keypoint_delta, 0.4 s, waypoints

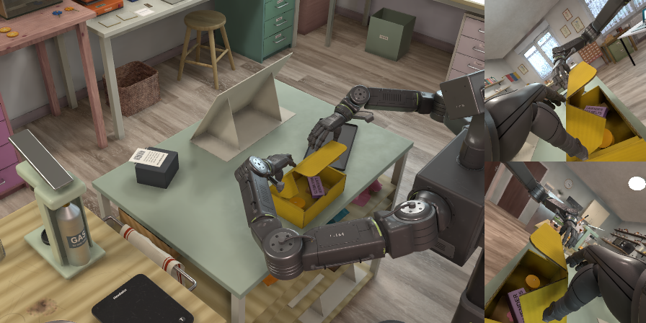R 279 1059 1401, -27 90 -35, -73 -43 -53, 79, tips 12 -7 104, 18 84 106, 4 86 105, -10 86 102, -23 85 87. L 146 1058 1252, 32 90 29, -46 42 -78, 80, tips 13 7 104, 18 -86 105, 4 -86 105, -10 -86 102, -24 -85 87. Base. Camera 2027, 1 62 78, 100 -1 0

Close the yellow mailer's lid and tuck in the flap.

R500499499496499499503503503t500500500i500501500m500500500r500499500l500500500 L564426515479497507425519513t500494500i500505500m500505500r500505500l500503502 B500500500
